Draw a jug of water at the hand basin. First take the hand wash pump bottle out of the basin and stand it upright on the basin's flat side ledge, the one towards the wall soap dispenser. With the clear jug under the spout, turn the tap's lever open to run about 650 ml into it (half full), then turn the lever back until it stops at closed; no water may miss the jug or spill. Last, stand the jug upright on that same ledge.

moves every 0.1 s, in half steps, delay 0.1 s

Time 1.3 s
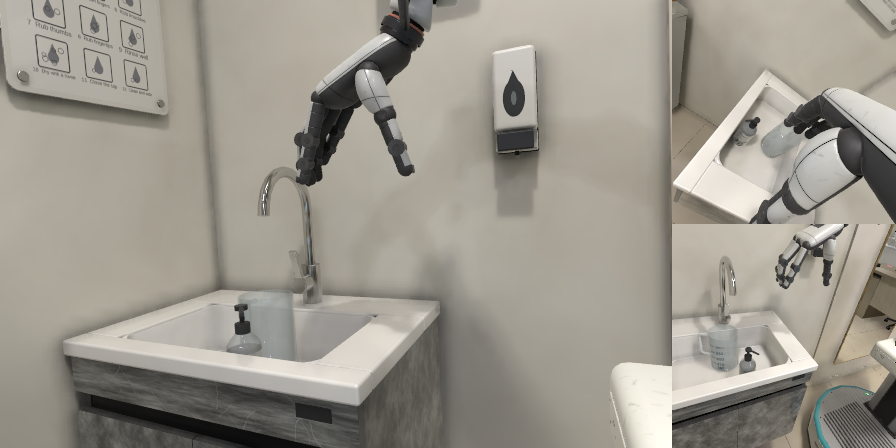C503 R509487415500600501411499545136t521485675i530648677m506649678r482650673l460647646e580406311

hold
R491508502t500506501i500494501m500494500r500494500l500496502
R474524505t500511501i500489501m500488500r500488500l500492504
R454542509499500498500t500511501i500488500m500488500r500488500
R440556513t500512500i500489500m500488500r500488500
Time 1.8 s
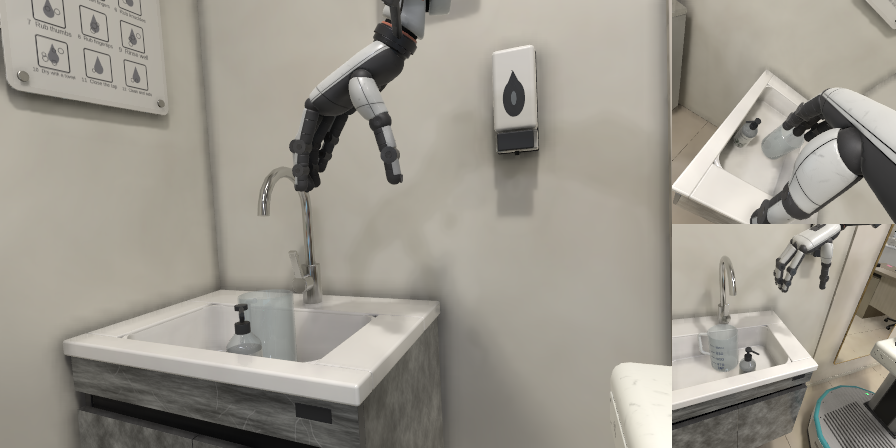C503 R505491416500600500411500545125t521493677i530639678m506640678r482640673l460641649e580406313

R429566516500500497500t500512500i500488500m500488500r500488500l501497502
R425572517500500497500t500512500i500489500m500488500r500488500l501496502
R422572517500500497500t500504500i500498500m500499500r500494500l501492504
R421574518498500497500t500512500i500494500m500497500r500496500l500489504
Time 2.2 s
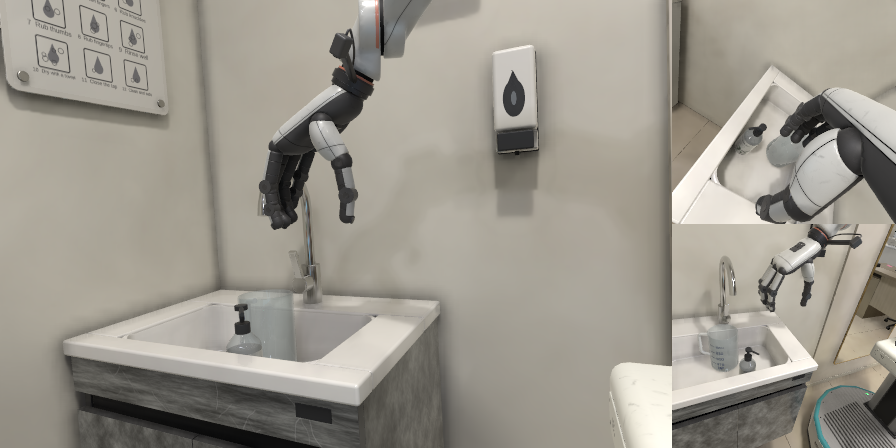C503 R490505419503600499411503545096t521508677i530624678m506625678r482625673l461636651e572407325

R421574518499500498500t500503500i500498500m500497500l500501500
R422572519500500497500t500508500i500495500l500502499
R426570518500500497500t500497500i500501500l499503499
R429572519i500501500l499499500
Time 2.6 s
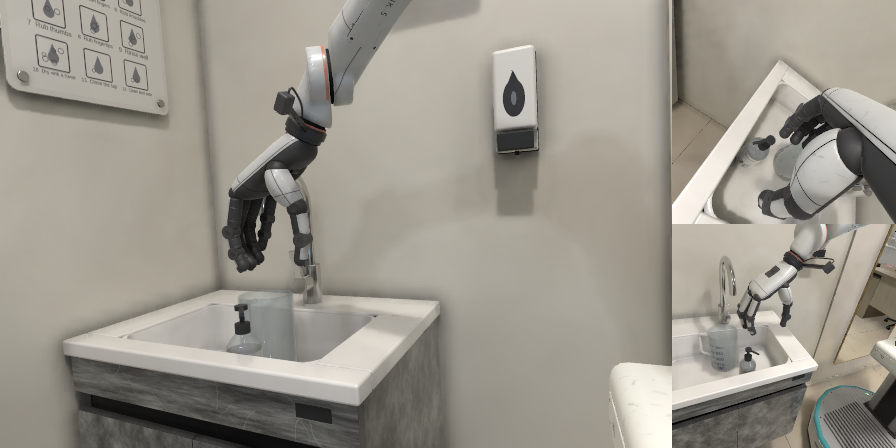C503 R471523424508600496411509544086t521515677i530621678m506623678r482623673l462628655e556415342

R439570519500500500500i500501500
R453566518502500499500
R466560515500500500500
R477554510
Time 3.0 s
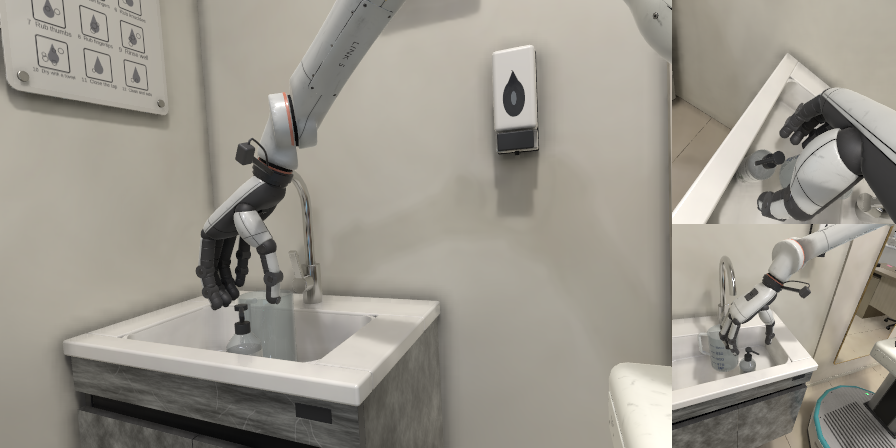C503 R461536427510599495411511544090t521511677i530622678m506623678r482623673l462624656e548421350

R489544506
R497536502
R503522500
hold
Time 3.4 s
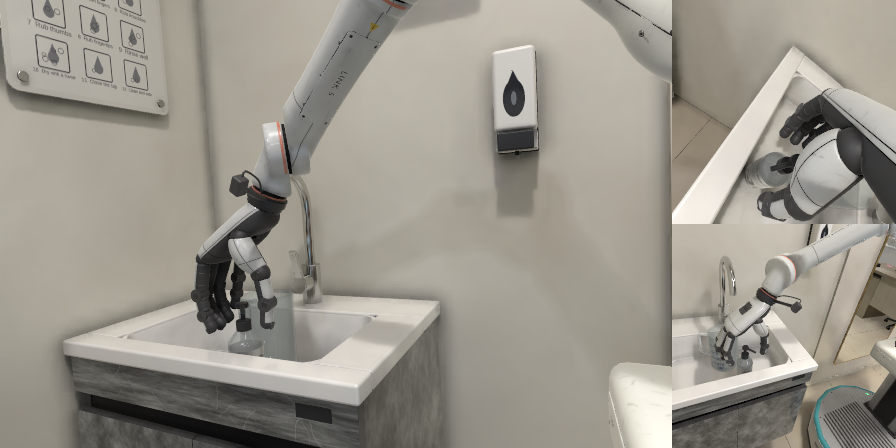C503 R459546429510599495411511544090t521511677i530622678m506623678r482623673l462624656e543426355

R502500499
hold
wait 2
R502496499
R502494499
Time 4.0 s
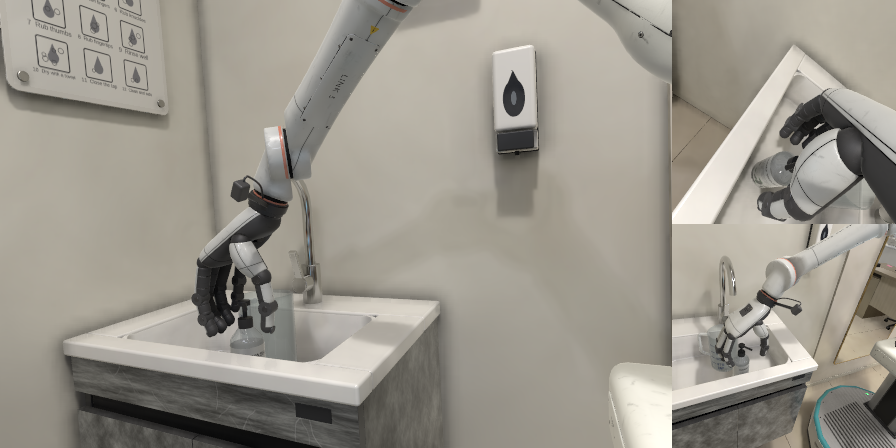C503 R459547429509599495411510544090t521511677i530622678m506623678r482623673l462624656e543426355

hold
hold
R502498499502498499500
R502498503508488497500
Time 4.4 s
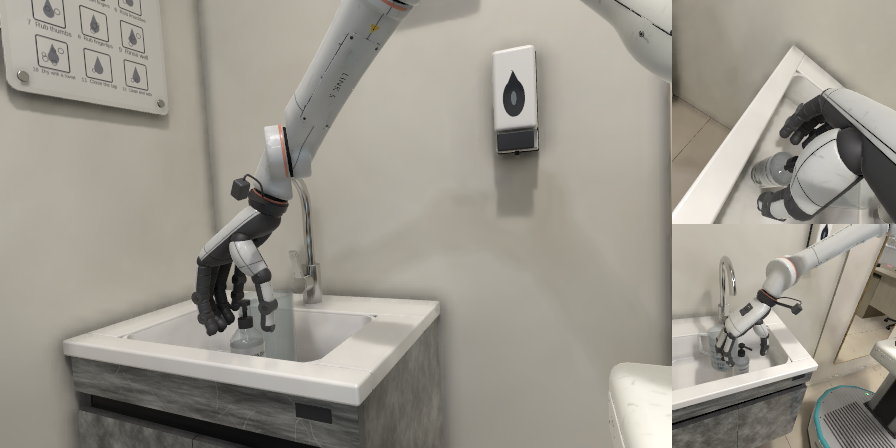C503 R459546429509599495411510544090t521511677i530622678m506623678r482623673l462624656e543426355

R500500507513480498500
R502500509515476496500
R502500509516476495500
R502498509516476495500
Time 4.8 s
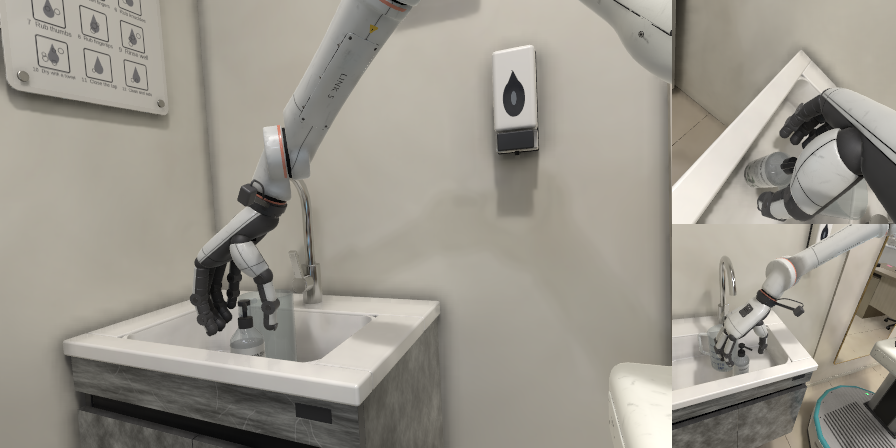C503 R459546431512599506406510531090t521511677i530622678m506623678r482623673l462624656e543426355

R503500508515478496500
R503500508513480498500
R502500506512482499500
R502500506509484498500
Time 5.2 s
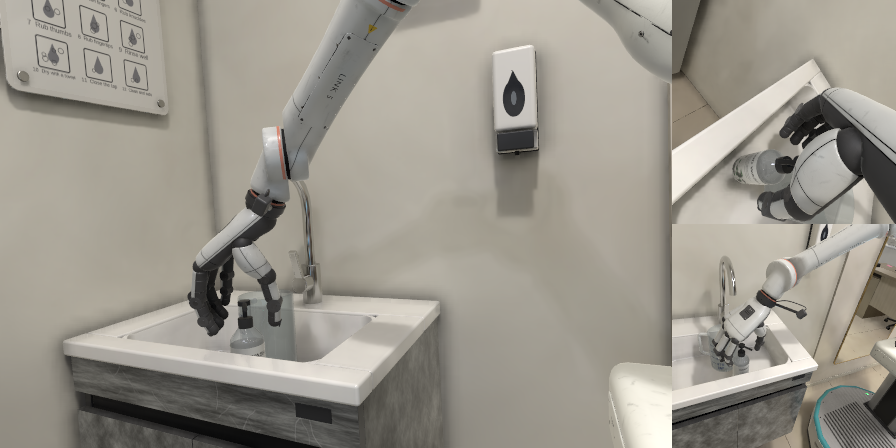C503 R459546433513598518402510518090t521511677i530622678m506623678r482623673l462624656e543426355

R502500506508486497500
hold
R502498499503498500500
hold
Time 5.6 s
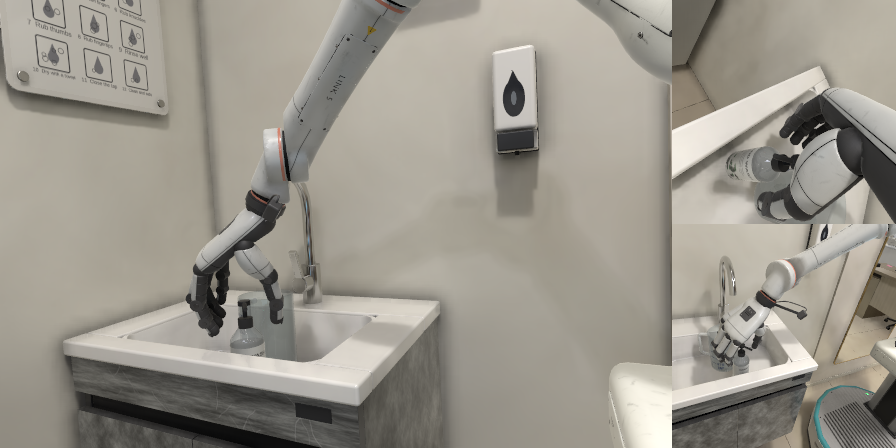C503 R459547435513596525401511509090t521511677i530622678m506623678r482623673l462624656e543427355

hold
R500516500t500502500i500497500m500497500r500497500l499502499
R501534502t500505500i500495500m500495500r500495500l499497499
R503540500i500495500m500495500r500495500l499494499
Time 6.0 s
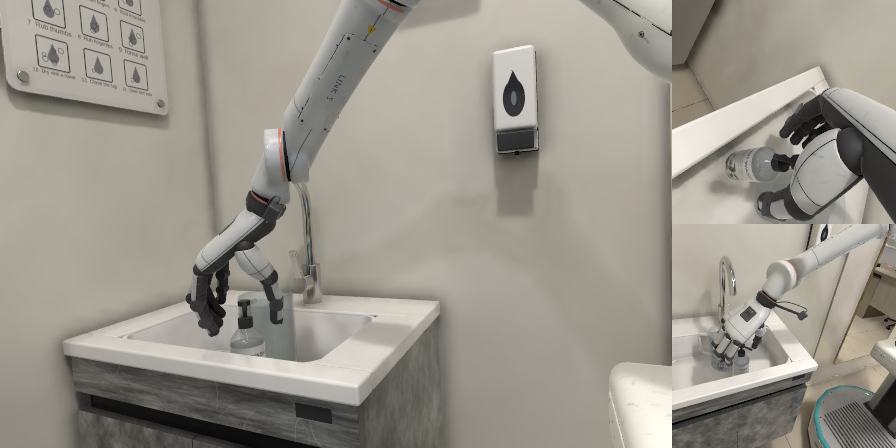C503 R459549435512596525401510509087t521512677i530620678m506621678r482621673l462622656e542428356

R502534499t500504500i500495500m500495500r500495500
R502528499t500504500i500496500m500495500r500496500
R502524499t500501500i500499500m500499500r500497500
R502518499t500506500i500497500m500498500
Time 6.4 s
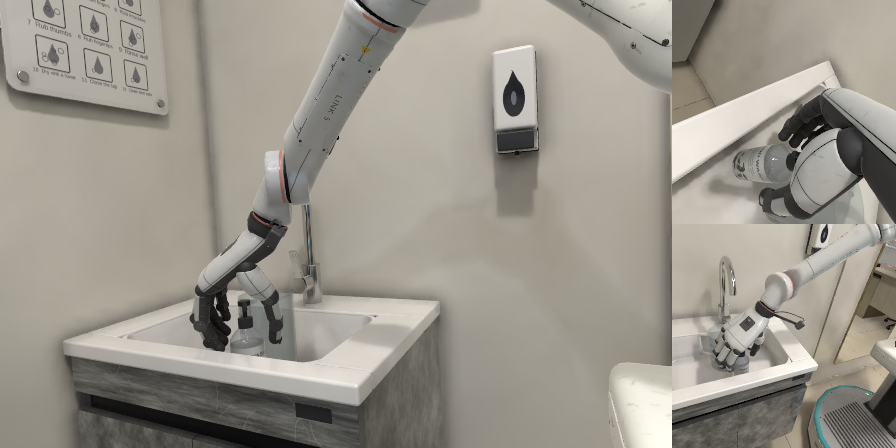C503 R459556435512596525401510509077t522517677i530615678m506615678r482616673l461617655e540430358

R502512499t500501500i500499500
R500504500t500505500i500497500m500498500
Rt500499500i501500500
R502498499i500501500
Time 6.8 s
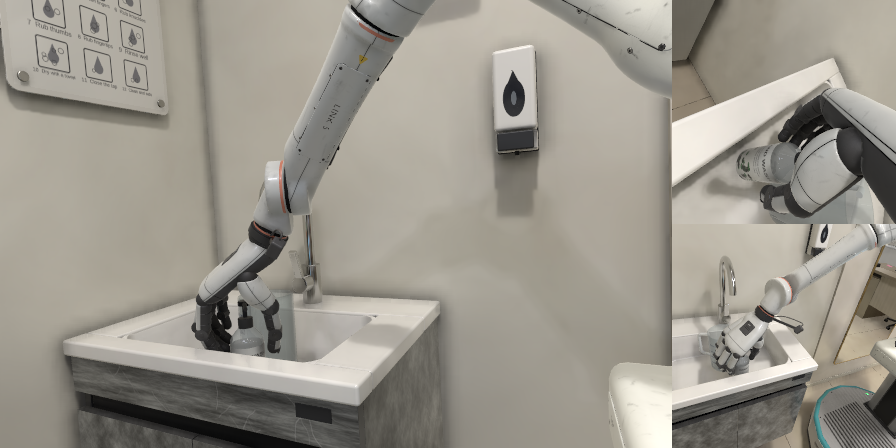C503 R459559436512596525401510509071t522521677i530613678m506613678r482614673l461617655e539431359

Ri500501500
Rt500503500i500497500m500497500r500497500l500498500
Rt500509500i500491500m500491500r500492500l500492500
Rt500512500i500488500m500488500r500488500l500488500
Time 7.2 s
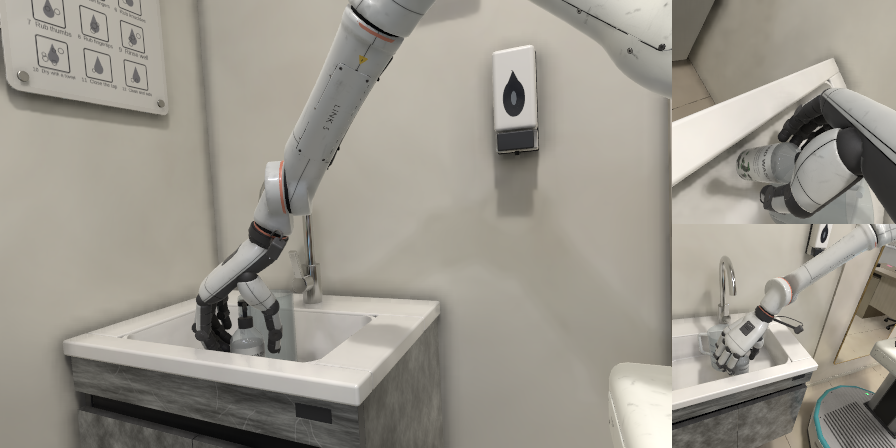C503 R459559436512596525401510509068t522522677i530611678m506611678r482612673l461615655e539431359

Rt500511500i500488500m500488500r500488500l500489500
Rt500510500m500489500r500488500l500489500
Rt500503499i500498499m500500499r500496500l500496500
Rt501513497i499494498m500500498
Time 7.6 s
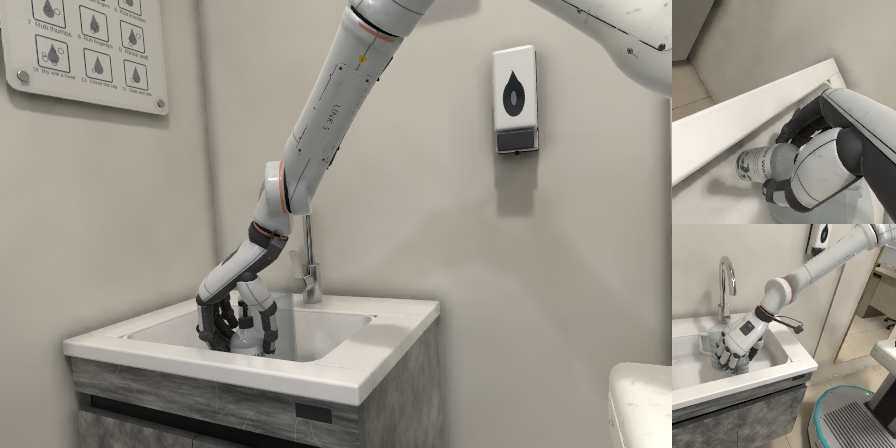C503 R459559436512596525401510509051t521529677i530602679m506600679r482598673l461602655e539431359

Rt502521495i499490498m500498498
Rt502521495i499488497m500495498
Rt502522495i500485497m500492498r500498500l500498500
Rr500497500
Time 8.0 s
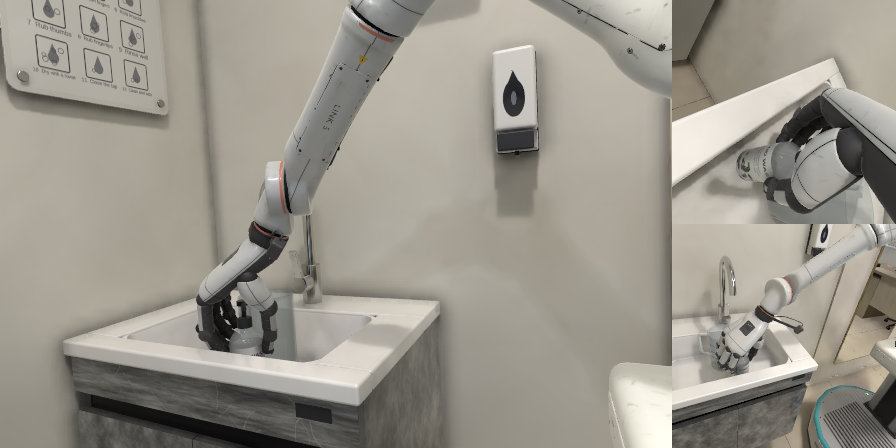C503 R459559436512596525401510509050t522532676i530603678m506602678r482598673l461600655e539431359

hold
hold
R502478496500504500500
R502456493500512500500
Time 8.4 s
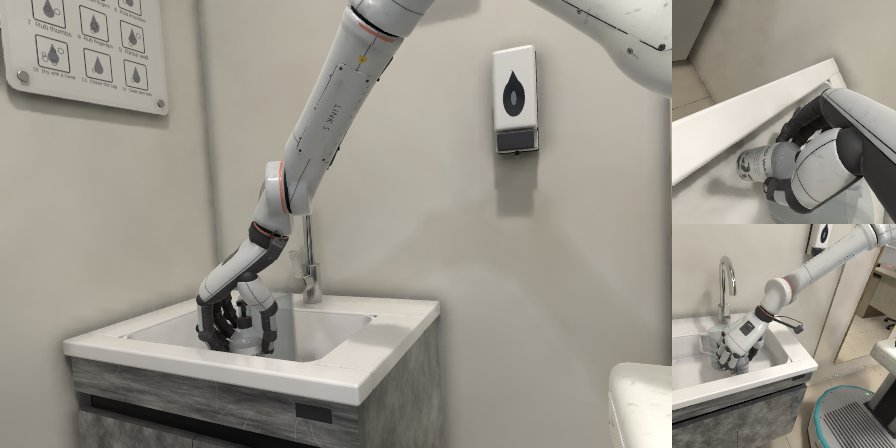C503 R459558435513596525401510510049t522532676i530603678m505601678r482595673l461599655e540431358

R508436487500520500500
R516434478500528500500
R523440477502532499500
R527448482502534499500
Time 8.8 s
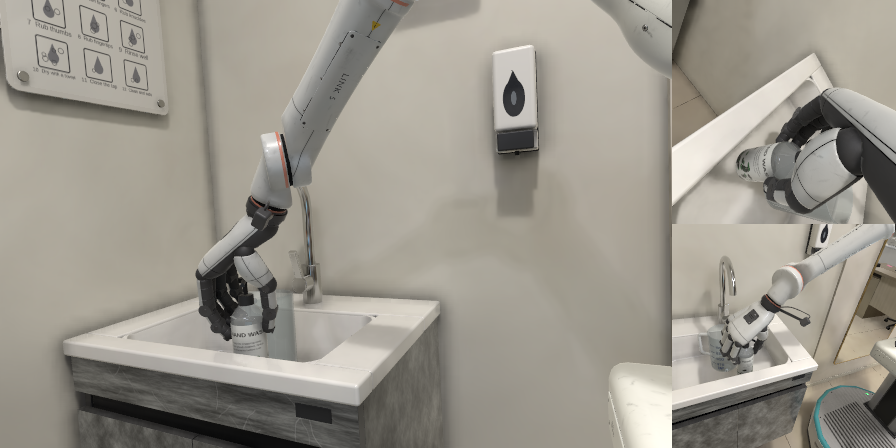C503 R462547432516596522404510526049t522532676i530603678m505601678r482595673l461599655e543425353

R531456484500536497500
R531460484499536498500
R531464484502536499500
R531466484502536499500
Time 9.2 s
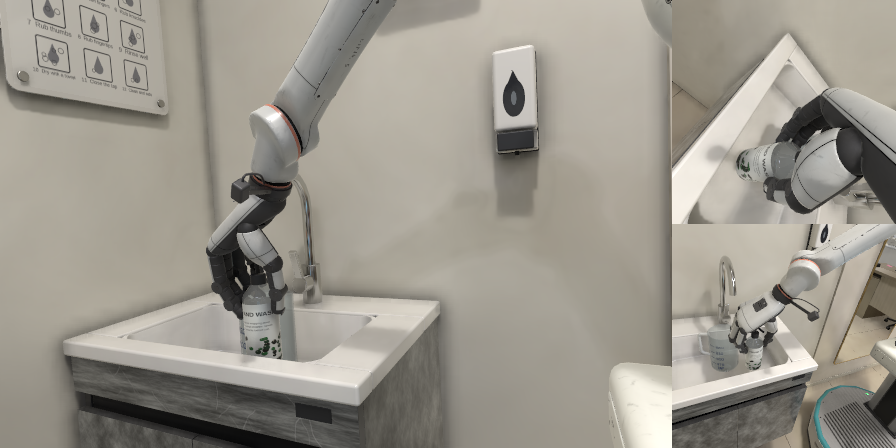C503 R469538428521596516416510553049t522532676i530603678m505601678r482595673l461599655e549417343

R531466481500536497500
R533468480500536497500
R534468482500536497500
R535470481500536497500
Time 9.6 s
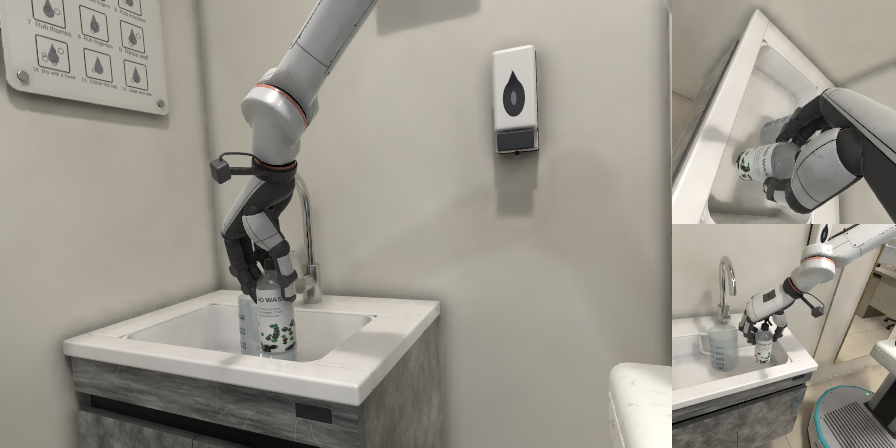C503 R476532424525596510434510574049t522532676i530603678m505601678r482595673l461599655e553414337

R535470481500536497500
R537470479500534497500
R539472475500532497500
R539474475500530497500
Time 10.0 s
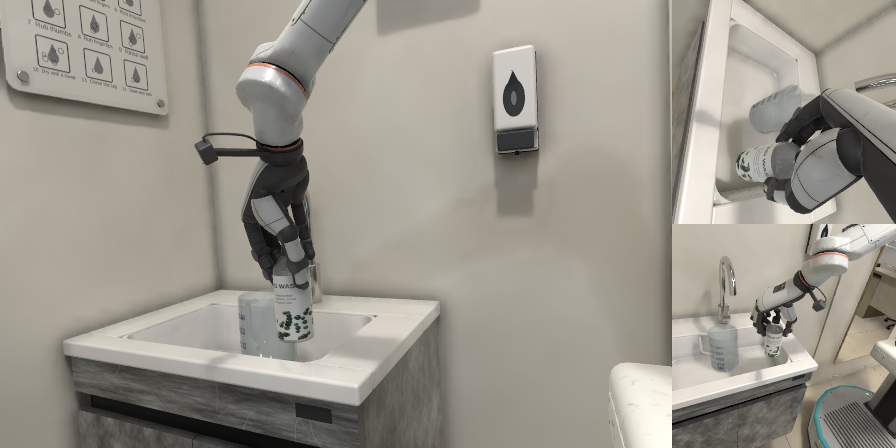C503 R483527420526596504452510587049t522532676i530603678m505601678r482595673l461599655e555412333

R542480476500526497500
R542484476499520498500
R536486478499512498500
R530490480
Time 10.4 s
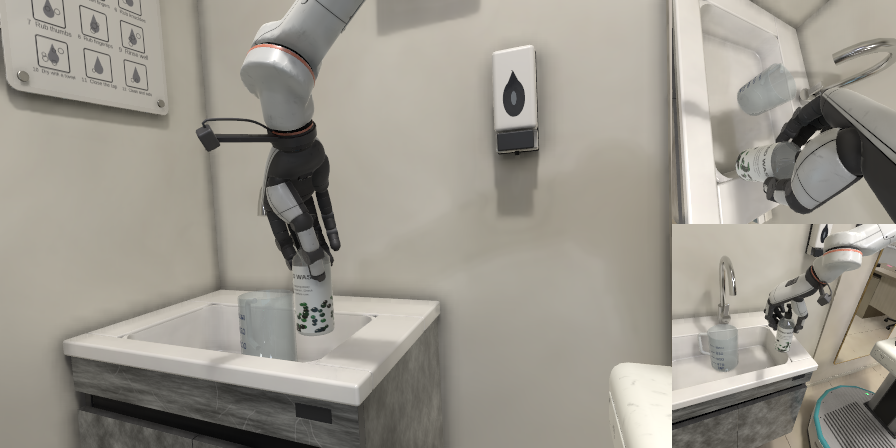C503 R492523414527596499469509595049t522532676i530603678m505601678r482595673l461599655e561409327

R519494488
hold
R502498499
R502498499499500498500
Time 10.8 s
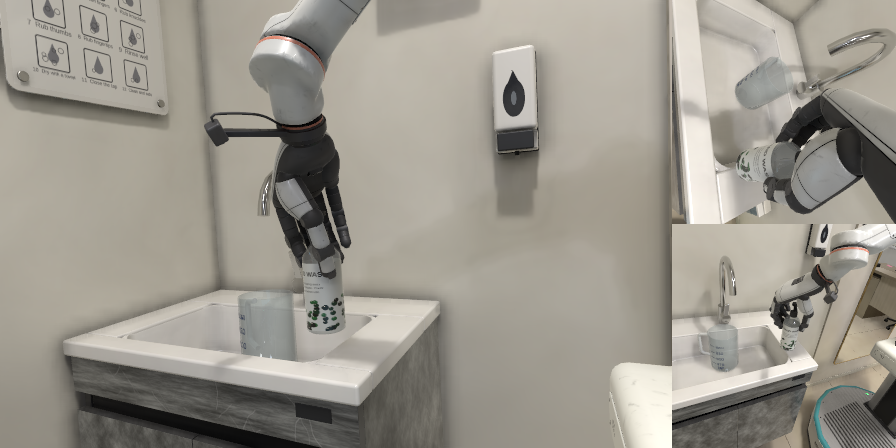C503 R494522413527596499469510595049t522532676i531603678m505601678r482595673l461599655e563409326

hold
hold
R516496491500506500500
R530496480500514500500
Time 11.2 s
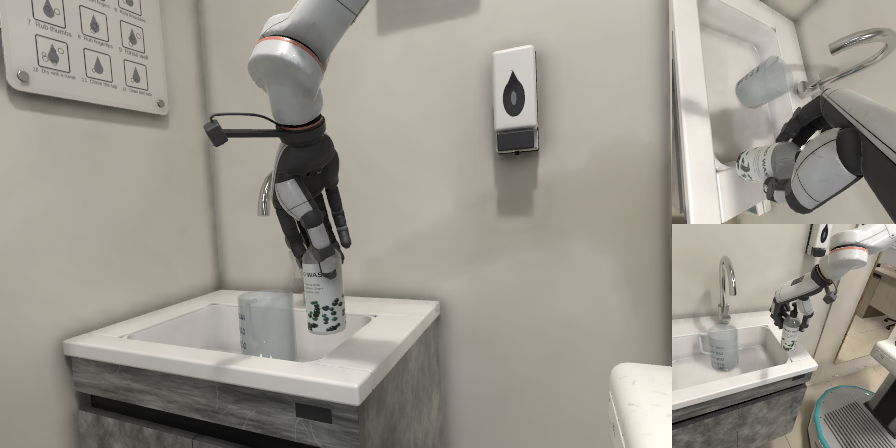C503 R495522413528596498470510595049t522532676i531603678m505601678r482595673l461599655e563409326

R537500477500520500500
R536504478502522499500
R531512481502522499500
R522520486500518500500
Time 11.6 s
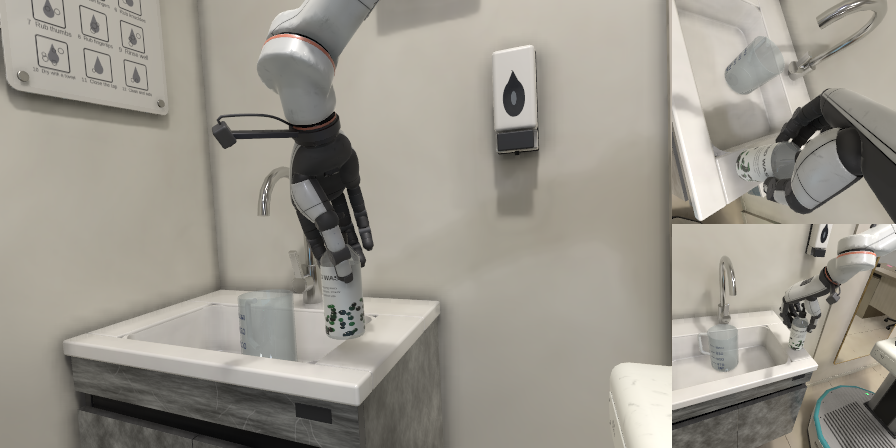C503 R502523408527596495484510598049t522532676i531603678m505601678r482595673l461599655e566408323

R514522492499512498500
R505520496499506498500
R502518499
R502516499
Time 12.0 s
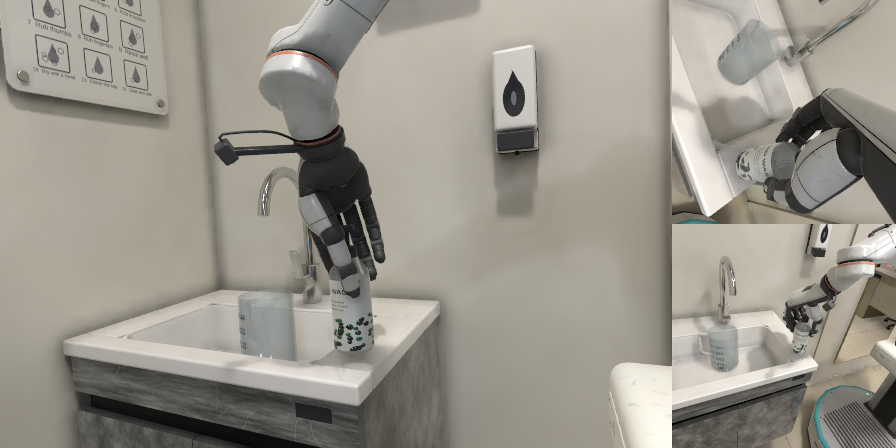C503 R504528406527596492492510599049t522532676i531603678m505601678r482595673l461599655e564408324

hold
R502500499
hold
hold
R500498500t501516497i499488498m501494499
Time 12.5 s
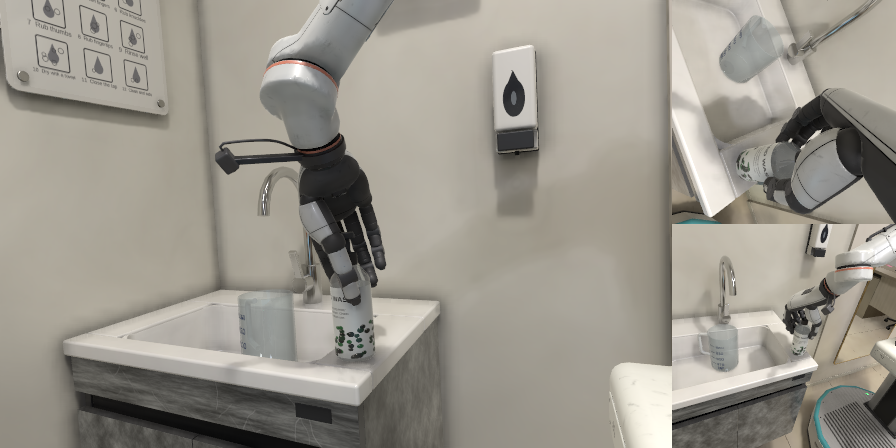C503 R504530406527596492492510599050t522532676i530603678m506601678r482595673l461599655e563408325

Rt500505499i500496499m500498499
Rt500499500i500501500m500501500r500501500l500501500
Rt500499500r500502500l500502500
Rt500499500i500502500m500502500r500503500l500503500
Rt500499500i500502500m500503500r500503500l500503500
Rt500495500i500505500m500506500r500507500l500507500
Rt500491500i500506500m500507500r500513500l500513500
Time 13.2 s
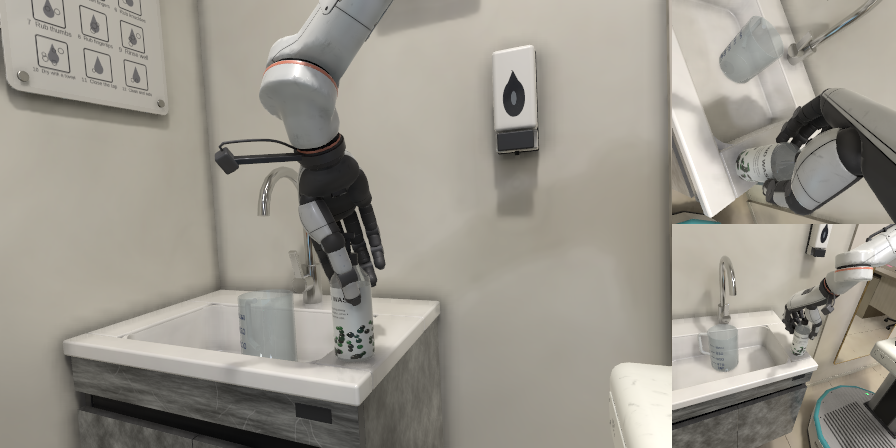C503 R504530406527596492492510599056t521528677i531606678m505605678r482599673l461602655e563408325

Ri499504500r500512500
Rt500497500
hold
Rt500501500
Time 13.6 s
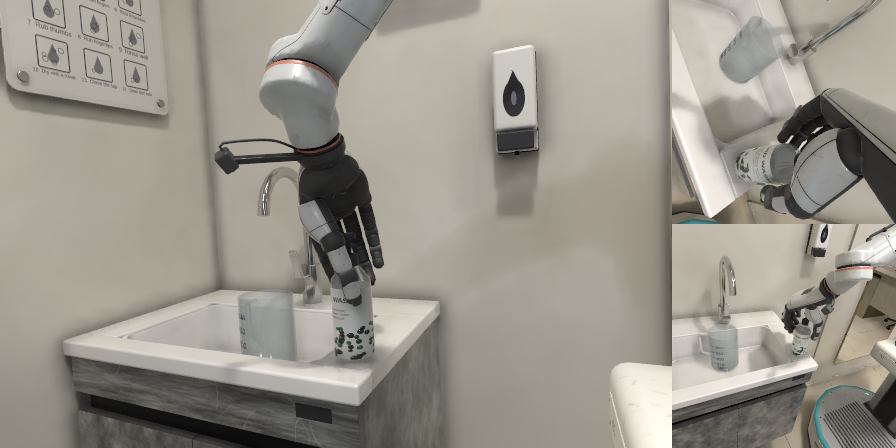C503 R504530406527596492492510599069t521521676i530611678m505611678r482612673l461614655e563408325

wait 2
R500480500501504502500t500495500i500505500m500505500r500505500l500506500
R496462501504508505500t500490500i500511500m500511500r500511500l500511500
R481462502509516508500t500485500i500515500m500515500r500515500l501510500
R471476505511526512500t500483500i500517500m500517500r500517500l501510498
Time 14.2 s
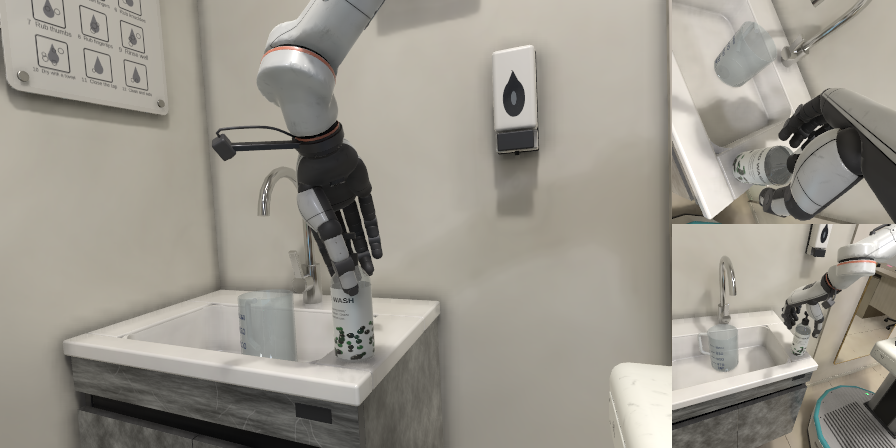C503 R503525406524597493496508600084t521514677i530619678m505619678r482620673l460624655e565408324

R464490512512530513500t500483500i500517500m500517500r500517500l500513495
R465498519514532515500t501488501i500515500m500517500r500517500l499515493
R468504524514532515500t500486499i500510500m500515500r500515500l500512495
R471506527512532516500t500490499l500509496
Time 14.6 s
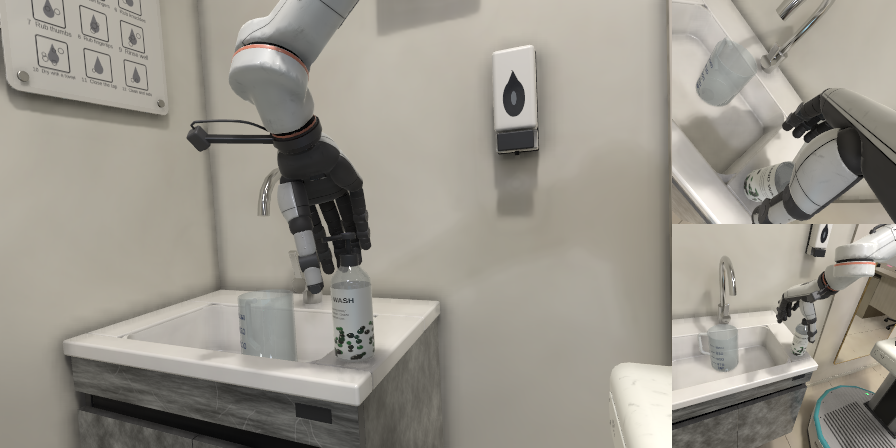C503 R495524410513599498519499598127t522494677i530642678m505642678r482643673l461637651e561409325

R474508532512532516500i500504499l499508496
R475510534514530515500
R478510534514530515500i500503499
R478510534513530518500
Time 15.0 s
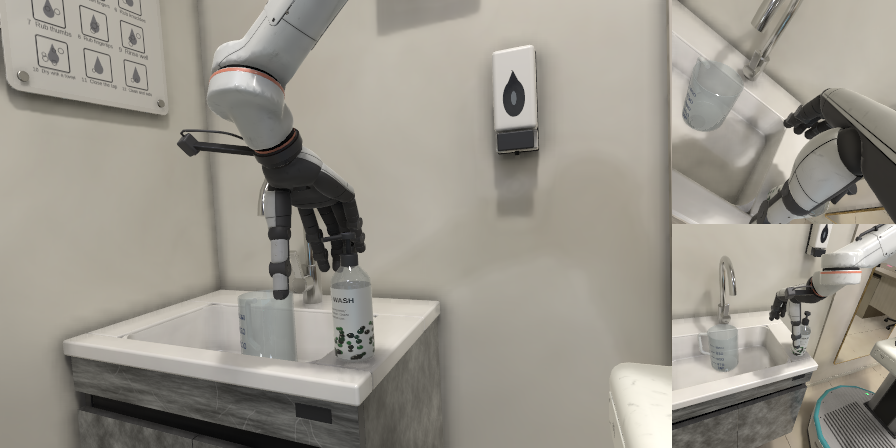C503 R488526418500600507544494589136t521485676i530647677m505648678r482649673l460646646e551413332

R478510534513532518500
R480512533514532515500
R478512534514532515500
R478514534514530515500
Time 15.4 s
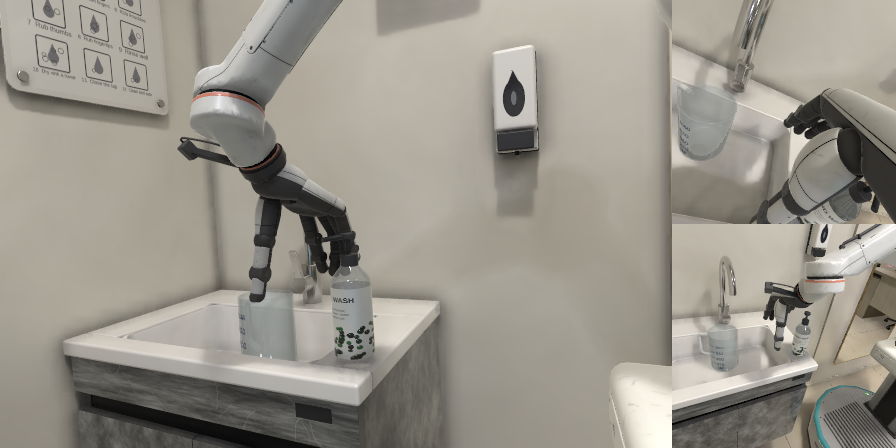C503 R482529426491598517566493575136t521485675i530647677m505648678r482649673l460646646e544417337

R478514534515532516500
R478514534513532518500
R477514535512530516500
R476516538514530515500
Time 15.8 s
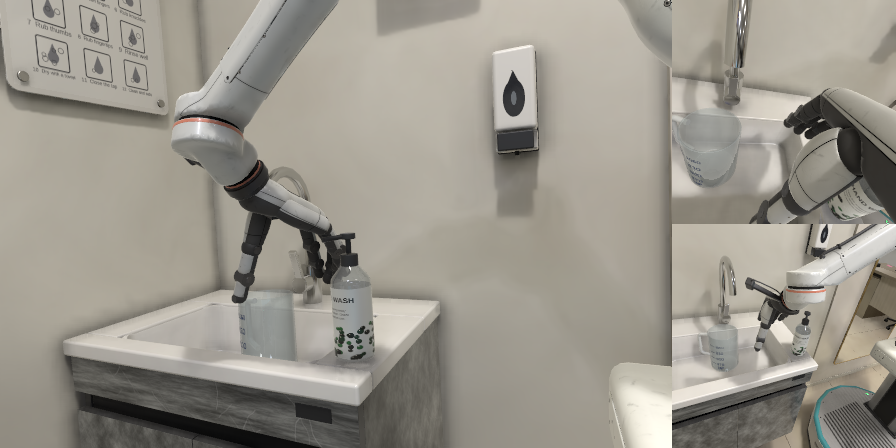C503 R477532435485595529582495557136t521485675i530647677m505648678r482649673l460646646e536424342

R475518539514530515500
R475520539514530515500
R476520541511526514500
R476520541510522513500
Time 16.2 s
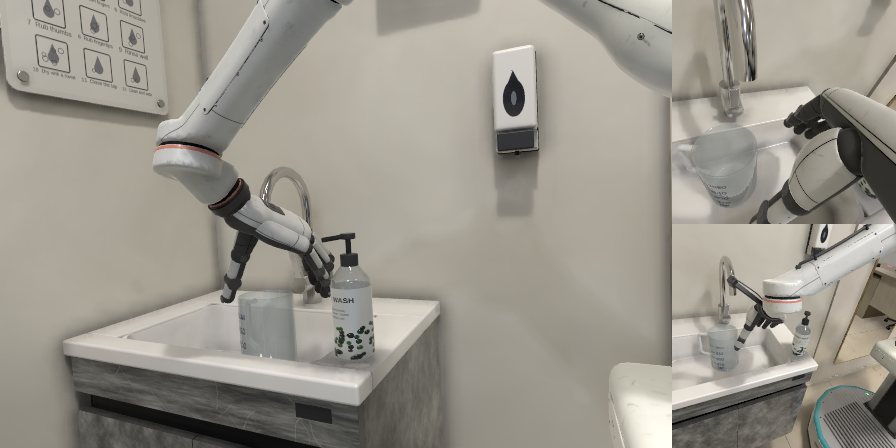C503 R471536443484590540592500538136t521485675i530647677m505648678r482649673l460646646e529431347

R479518539508518511500
R482520536508514507500
R487520532
R491516527502502503500
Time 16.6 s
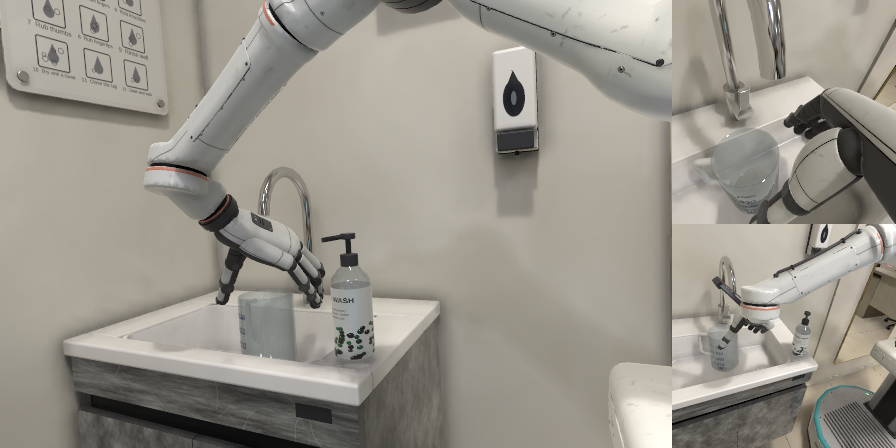C503 R466541453484587547597504526136t521485675i530647677m505648678r482649673l460646646e522443355

R496508515
hold
R502498499500498500500
hold
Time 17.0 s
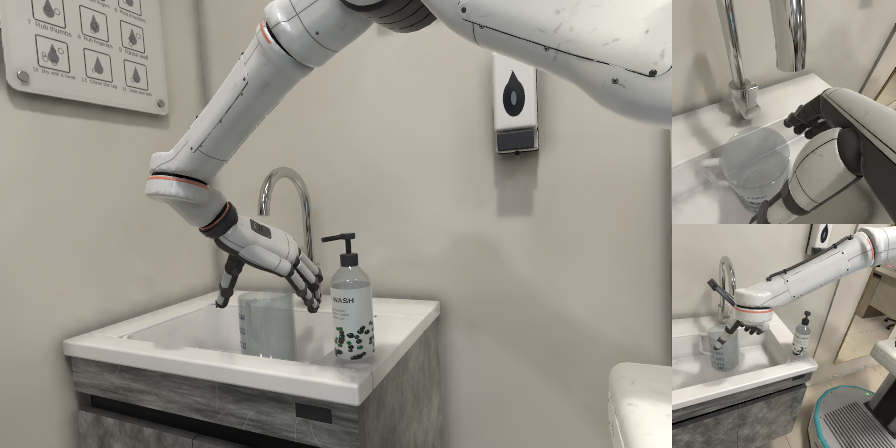C503 R466542455483586547596505526136t521485675i530647677m505648678r482649673l460646646e521445356

hold
R497508512t500506501i500497501m500498500r500498499l500498501
R493518528t500508501i500495501m500493500r500492499l500496502
R494524532t500507501m500490500r500491500l500496502
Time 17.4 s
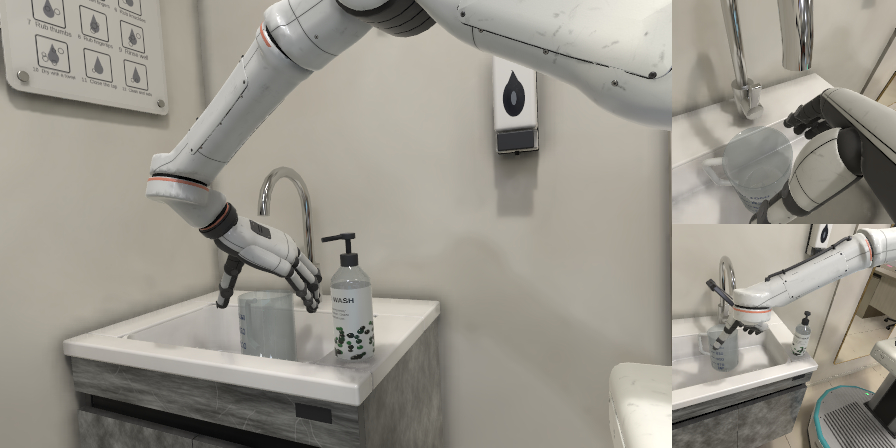C503 R465543457483587547596504526136t521489676i530646678m505647678r482647673l460645647e521446356

R493518528t500504500i500497500m500496500l500495502
R494514522i500497500m500497500r500497500l500497502
R495512519i500497500
R496510515t500504501i500499500
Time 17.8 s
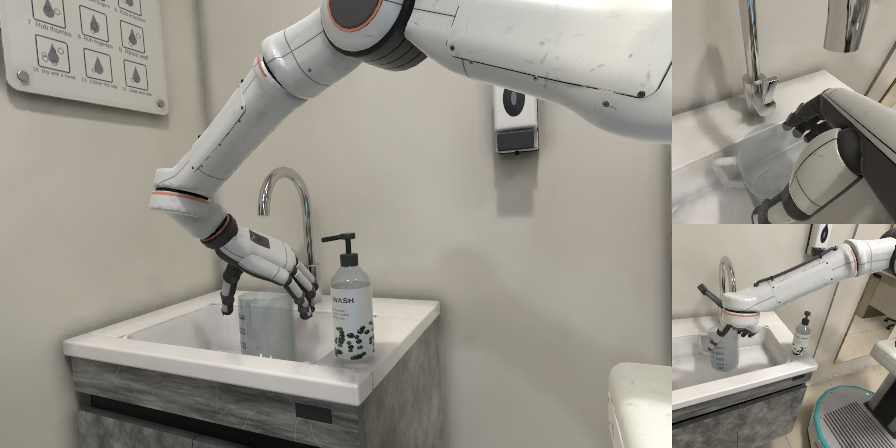C503 R463548463483587547596504526123t522495677i530640679m505639678r482639673l460640650e518453360

R498506511t500499500l500502499
R499502506t500499500i500499500l500499500
Rl500499500
hold
